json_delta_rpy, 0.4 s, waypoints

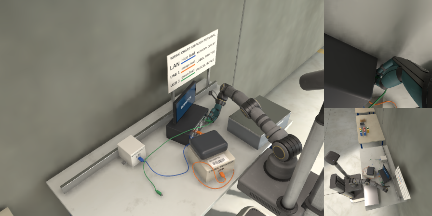R 556 -71 41, 5 99 -16, -22 -15 -96, 3, tips 9 33 104, 17 47 106, 5 50 105. Base. Camera -194 1003 1219, 56 -52 -64, -71 -71 -4

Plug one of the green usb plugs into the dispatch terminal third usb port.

{"arm": {"position": {"x": 7.8, "y": 2.8, "z": 2.3}, "rotation": {"roll": 0.0, "pitch": -0.4, "yaw": 0.3}, "grip": 0.00, "thumb": {"thumb_x": 11.3, "thumb_y": 38.3, "thumb_z": -25.3}, "index": {"index_x": -2.0, "index_y": -29.9, "index_z": -18.0}, "middle": {"middle_x": -1.1, "middle_y": -14.3, "middle_z": -7.1}}, "base": {"forward": 0.2, "left": -0.1, "turn_left": 0.0}}
